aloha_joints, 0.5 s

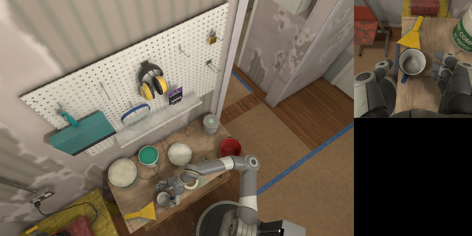R joints 87 97 110 127 -98 80 55, 540 -25 108, 42 54 -73, 79 -61 0, 102, tips 0 -64 176, 30 61 178, 0 61 178, -30 61 178. Torso joints 701. Camera 317 129 1519, 23 -43 -87, -92 -38 -6
[1.515, 1.687, 1.914, 2.222, -1.704, 1.398, 0.967, 0.67, 0.000, -0.064, 0.176, 0.030, 0.061, 0.178, 0.000, 0.061, 0.178, -0.030, 0.061, 0.178, 0.701]

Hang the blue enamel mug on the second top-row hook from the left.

[1.505, 1.746, 1.813, 2.243, -1.794, 1.339, 0.993, 0.67, 0.000, -0.064, 0.176, 0.030, 0.062, 0.178, 0.000, 0.062, 0.178, -0.030, 0.062, 0.178, 0.706]
